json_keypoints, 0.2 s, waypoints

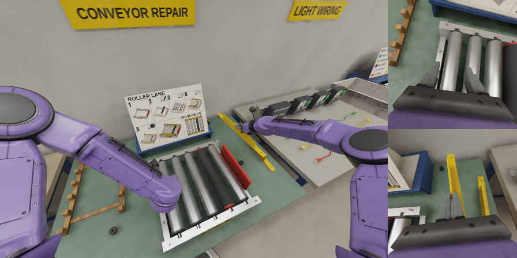R 733 -243 147, 67 37 -65, 48 -87 0, 5. L 381 138 135, 53 24 -81, 41 -91 0, 59. Base. Camera 134 4 685, 72 3 -69, 4 -100 0
{"right": {"points": [652.4, -286.9, 224.3, 726.7, -231.9, 146.7, 738.7, -253.6, 146.8]}, "left": {"points": [316.4, 109.7, 231.8, 396.7, 102.3, 134.6, 364.3, 174.4, 134.4]}, "base": [0.0, 0.0, 0.000]}

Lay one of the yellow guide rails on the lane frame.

{"right": {"points": [593.5, -296.7, 248.1, 661.4, -234.4, 170.5, 673.3, -250.6, 170.6]}, "left": {"points": [315.8, 109.1, 232.2, 396.0, 101.7, 134.9, 363.7, 173.8, 134.9]}}
